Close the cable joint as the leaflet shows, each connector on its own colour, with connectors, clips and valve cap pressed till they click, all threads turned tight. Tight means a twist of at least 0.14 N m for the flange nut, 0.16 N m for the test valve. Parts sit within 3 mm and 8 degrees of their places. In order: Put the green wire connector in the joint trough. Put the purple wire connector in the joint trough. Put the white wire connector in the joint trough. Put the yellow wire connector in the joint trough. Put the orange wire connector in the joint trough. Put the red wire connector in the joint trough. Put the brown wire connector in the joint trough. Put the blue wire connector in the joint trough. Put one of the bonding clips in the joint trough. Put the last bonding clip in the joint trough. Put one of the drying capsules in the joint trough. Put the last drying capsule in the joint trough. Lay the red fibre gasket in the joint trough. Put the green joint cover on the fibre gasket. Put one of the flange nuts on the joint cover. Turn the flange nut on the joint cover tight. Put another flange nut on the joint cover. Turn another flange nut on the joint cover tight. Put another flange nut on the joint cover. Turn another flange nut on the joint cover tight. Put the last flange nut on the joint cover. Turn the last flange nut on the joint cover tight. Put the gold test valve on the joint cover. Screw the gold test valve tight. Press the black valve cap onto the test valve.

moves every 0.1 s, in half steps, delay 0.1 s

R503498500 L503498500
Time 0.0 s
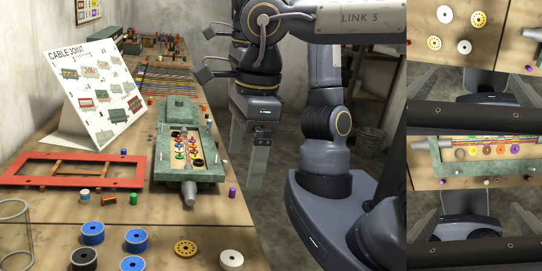C523 R529554439500600500487500599110e587492492 L524561367500600500487500599110e599492345

R503494500 L503496500
R503486500e500486500 L503486500e500486500
R503472500e500470500 L503470500e500470500
R503460500e500458500 L502458499e500458500
R503450500e500456500 L502450499e500456500
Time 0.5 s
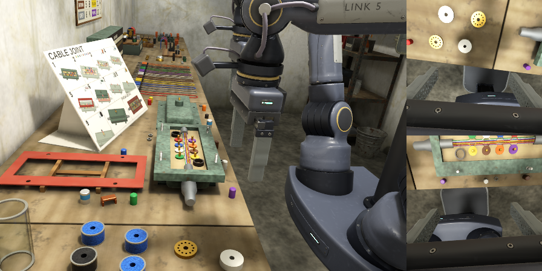C523 R529550439500600500487500599110e587489492 L524557367500600500487500599110e599489345

R500442500e500456500 L501444502e500456500
R500446500e499456498 L501448502e500456500
R503458500e500458500 L501456502e500458500
R503458500e500458500 L503458500e500458500
R503458500e500458500 L503458500e500458500
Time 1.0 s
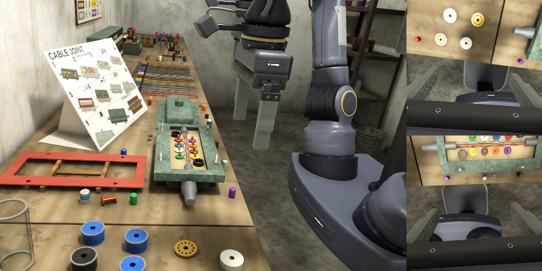C523 R529537439500600500487500599110e587478492 L524544367500600500487500599110e599478345

R503456500e500458500 L502456499e500458500
R503458500e500458500 L500458500e498458501
R501458502e500458500 L501458502e498458501
R501460502e497458500 L503460500e500458500
R503458500e497458500 L503458500e500458500
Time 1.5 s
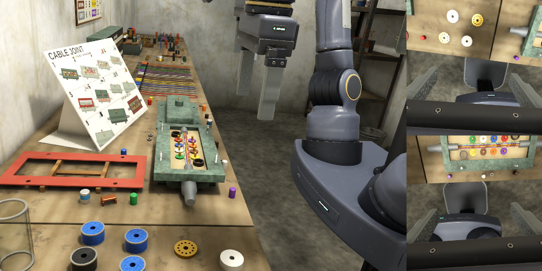C523 R529525439500600500487500599110e587467492 L524533367500600500487500599110e599467345

R502460499e499458498 L503460500e500458500
R503468500e499458498 L503468500e499458498
R503482500e500470500 L503480500e497470500
hold
hold
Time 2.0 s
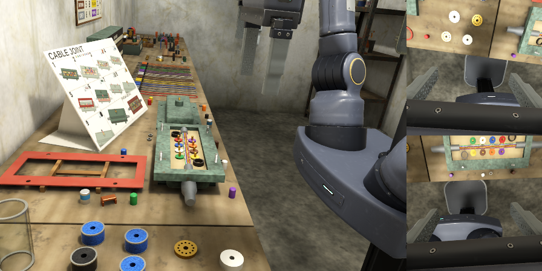C523 R529518439500600500487500599110e587456492 L524525367500600500487500599110e599456345

hold
hold
hold
B501497501
B503487504
B507472509
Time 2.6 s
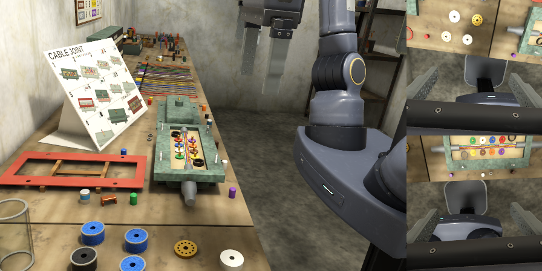C523 R529518439500600500487500599110e587456492 L524525367500600500487500599110e599456345

B511458514
B513447518
B514444519
B514446518
B513451516
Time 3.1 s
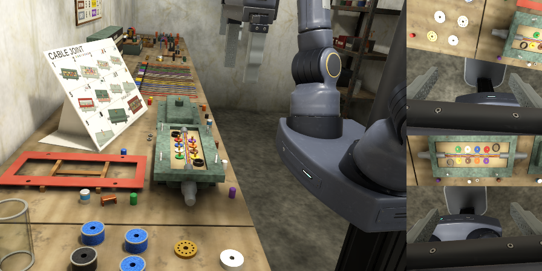C523 R520518456500600500482500598110e575456511 L518525383500600500482500598110e594456365

B509463513
B505478508
hold
hold
hold
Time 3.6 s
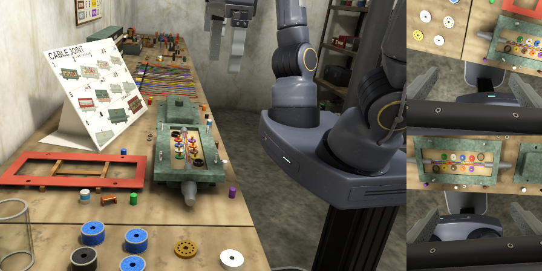C523 R512518468500600500478500597110e565456525 L514525395500600500478500598110e590456380

hold
hold
hold
hold
hold
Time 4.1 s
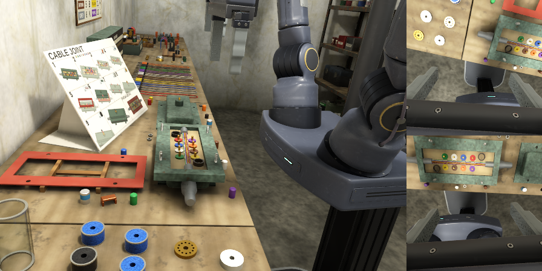C523 R512518467500600500478500598110e565456525 L514525395500600500478500598110e590456380

R497496515 L493502501
R492496533500500500460 L481508503500500500460
R481506561500500500460 L466530506500500500460
R472520584500500500460 L454556508500500500460
R468532598 L447578509
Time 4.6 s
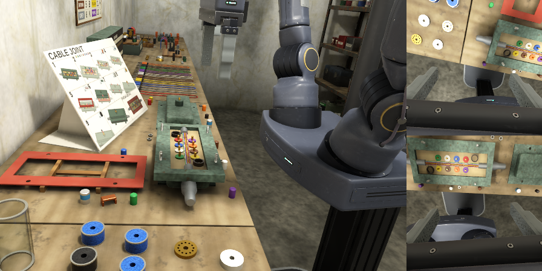C523 R509519476500600500478500597109e567456527 L508530395500600500478500598110e586457381

R470538600500500500460 L444586508
R469540603501500502460 L443592507500500503460
R468542604501500502472 L443594507500500503460
R468542601 L446594507500500503460
R470544600 L447594506500500500469
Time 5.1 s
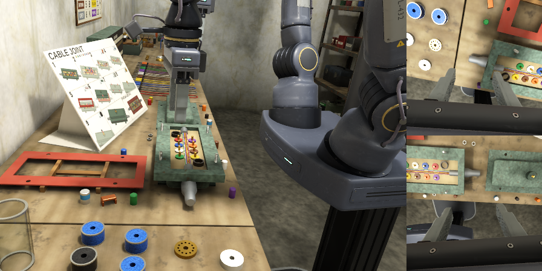C523 R500529502500600500478500597060e572457530 L493554397500600500478500598050e566463384

R470546600 L444596506
R468546595 L446594507
R468550598 L450598506500500503500
R472550593 L457594505
R475552585 L467592505
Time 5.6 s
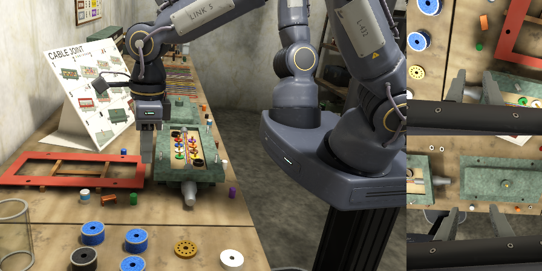C523 R491542528500600500478501597046e566457530 L479579399500600500478500598026e545476387

R479550568 L476580502
R488544544 L486560502
R495532522 L494538500
R501516507 L502518499
R501504502
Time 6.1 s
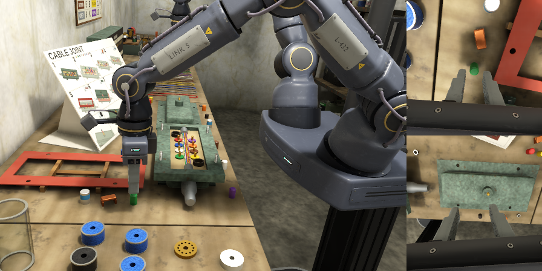C523 R487554542500600500478500597046e557460530 L474596399500600500478500598026e535488389

hold
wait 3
R505496496
L504496499
hold
hold
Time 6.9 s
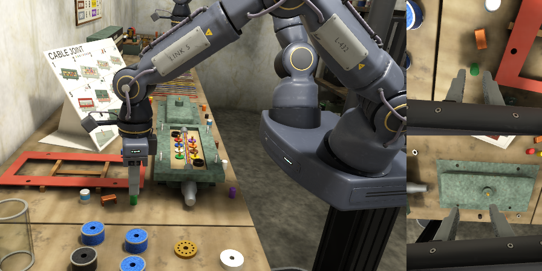C523 R487554542500600500478500597046e556460530 L474596399500600500478500598026e535488389

L502500499
L502502499
L502510499
L501518502
L501524502
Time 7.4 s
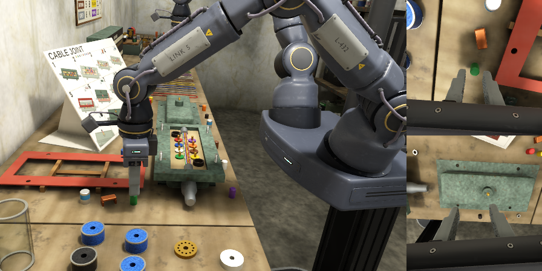C523 R487554541500600500478500597046e556460530 L474597399500600500478500598026e534489389

L502528499
L503524497
L502516499
hold
hold
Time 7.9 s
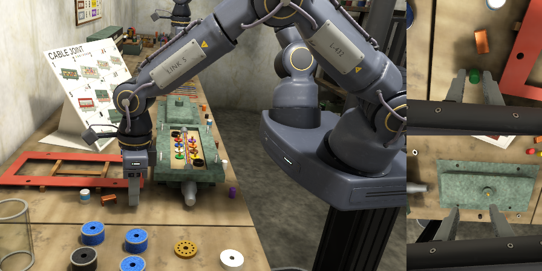C523 R487554541500600500478500597046e556460530 L474603399500600500478500598026e532492389

hold
L503498500500500500481
hold
hold
hold
hold
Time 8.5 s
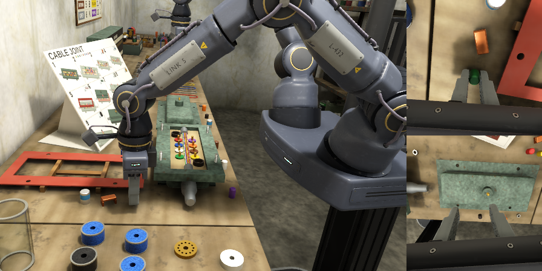C523 R487554541500600500478500597046e556460530 L474604400500600500478500598015e532493389

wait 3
L502482499
L504462502
L512434514
L522420529
L533420551
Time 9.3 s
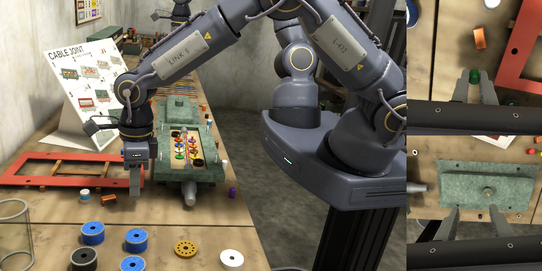C523 R487554541500600500478500597046e556460530 L475597401500600500478500598015e535488389

L546436569
L555450582
L557464588
L557478588
L557490588
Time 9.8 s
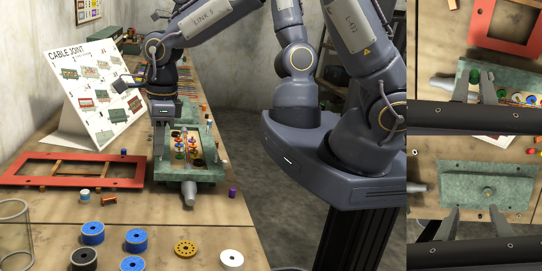C523 R487554542500600500478500597046e556460530 L486581419500600500478500598015e545475397

L550508573
L538524554
L522534529
L508530509
L503520500
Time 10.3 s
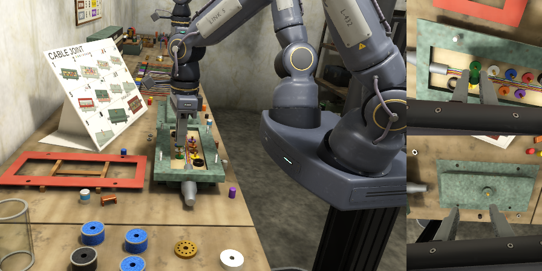C523 R487554542500600500478500597046e556460530 L496584436500600500478500598015e547473407

hold
hold
hold
L503502497
L503504497501502502500
L502506499501512502500
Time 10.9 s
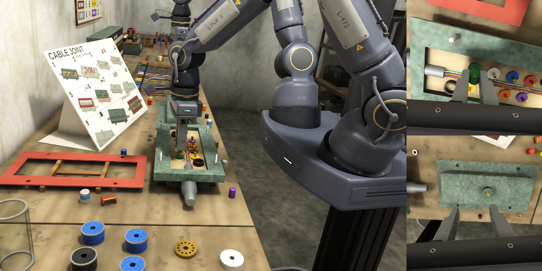C523 R487554542500600500478500597046e556460530 L496587436500600500478500598015e546474407

L502504499500522500500
L503502500500528500500
L503504500500532500500
L502502499500534500500
L502500499500532500500
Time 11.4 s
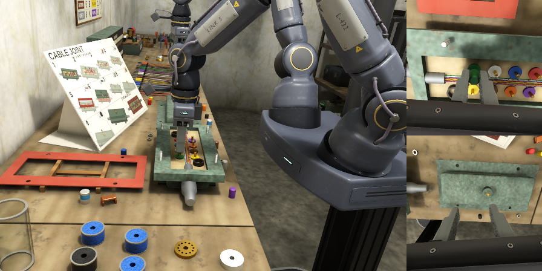C523 R487554542500600500478500597046e556460530 L497588436500600500498500600015e544475406

L502500499500520500500
hold
hold
L503510497
L503518497
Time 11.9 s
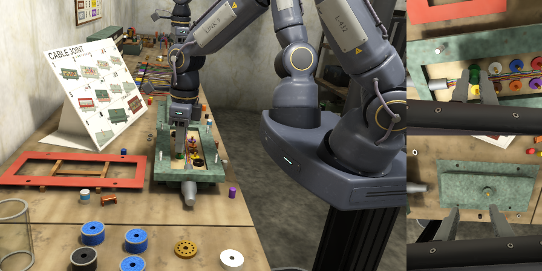C523 R487554542500600500478500597046e556460530 L496588436500600500513500599015e544476404

L503524497
L502526499
R502498499 L502528499
L502528499
L502530499
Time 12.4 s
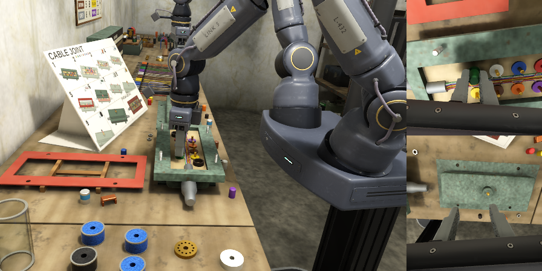C523 R487554541500600500478500597046e556460530 L497591436500600500513500599015e542477405

L502528499
L503518497
L503508497
L502500499
L502496499
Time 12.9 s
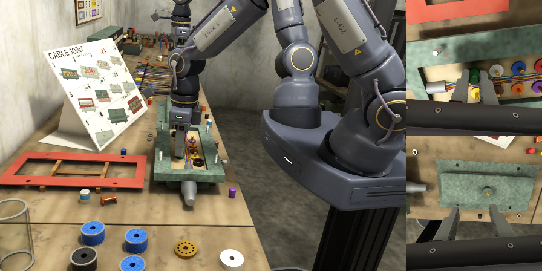C523 R487554542500600500478500597046e556460530 L497591436500600500513500599015e543477405

L502494499
hold
hold
L502494499501500502510
L502494499501500502508
hold
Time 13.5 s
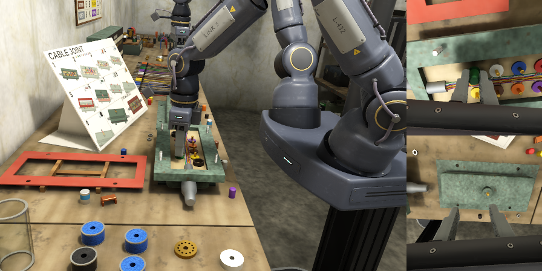C523 R487554542500600500478500597046e556460530 L497591436500600500513500599015e543477404

hold
hold
hold
hold
hold
